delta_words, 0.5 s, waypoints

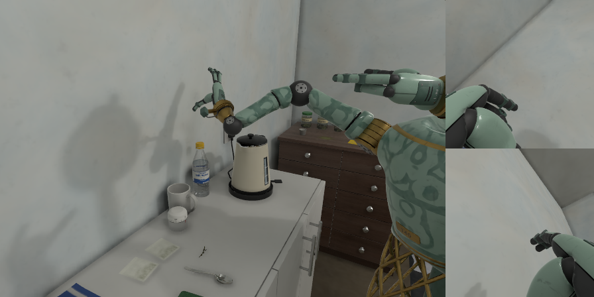R -75 130 930, -75 1 66, 37 -82 44, 81, tips 12 -31 89, 18 110 89, 3 111 91. L 212 45 459, -63 -11 77, 77 -2 63, 61, tips 13 11 103, 13 -89 104, 5 -37 62. Camera 552, 0 34 94, 100 1 0

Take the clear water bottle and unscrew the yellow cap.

R right 12 down 94 away 5 tipnear 41 cw 2 tipleft 15t500500500i500500501 L right 0 tipaway 0 close 1t500500500i501500500m500500501
